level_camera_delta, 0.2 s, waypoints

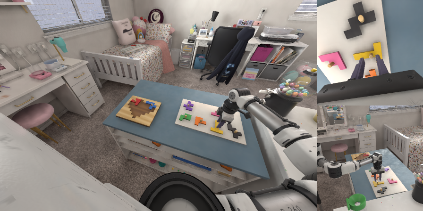R 373 535 383, 0 100 0, -37 0 -93, 33. Base. Camera 591, 0 71 71, 100 0 0

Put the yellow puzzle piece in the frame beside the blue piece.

R499506498500499500500 B500500500
